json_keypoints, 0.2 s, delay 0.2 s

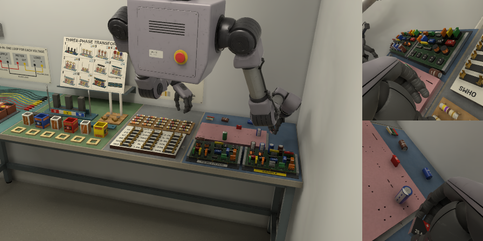R 545 -328 59, 0 -1 -100, 84 55 0, 22, tips 14 28 124, 22 64 125, 5 65 125, -12 41 57, -28 40 52. L 478 147 112, 1 -1 -100, 33 95 -1, 30, tips 15 -24 124, 22 -69 125, 5 -69 126, -11 -40 66, -27 -38 60. Base. Camera -1124 -448 844, 85 32 -42, 36 -93 3
{"right": {"points": [544.6, -327.1, 178.9, 527.7, -339.2, 58.9, 562.6, -316.3, 59.0], "thumb": [13.7, 28.0, 123.9], "index": [22.0, 64.4, 125.4], "middle": [5.0, 65.1, 125.0], "ring": [-11.6, 41.2, 56.7], "little": [-27.6, 39.6, 51.6]}, "left": {"points": [477.1, 148.4, 231.9, 486.5, 170.8, 111.8, 470.2, 123.6, 112.1], "thumb": [14.9, -24.2, 124.5], "index": [22.5, -69.1, 125.1], "middle": [5.0, -69.2, 125.6], "ring": [-11.3, -40.4, 66.0], "little": [-27.1, -37.8, 59.7]}, "base": [0.0, 0.0, 0.000]}

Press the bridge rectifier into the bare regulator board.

{"right": {"points": [499.4, -284.7, 189.3, 490.9, -294.3, 69.2, 507.9, -273.6, 69.3], "thumb": [20.5, 69.9, 102.8], "index": [20.0, 41.5, 116.4], "middle": [5.0, 44.9, 114.9], "ring": [-11.6, 42.2, 55.8], "little": [-27.4, 39.7, 51.4]}, "left": {"points": [477.1, 148.5, 232.0, 486.6, 170.9, 111.9, 470.3, 123.7, 112.1], "thumb": [14.9, -24.0, 124.5], "index": [22.8, -68.9, 125.2], "ring": [-11.4, -40.4, 65.6], "little": [-27.1, -37.8, 59.8]}, "base": [0.0, -0.1, 0.000]}
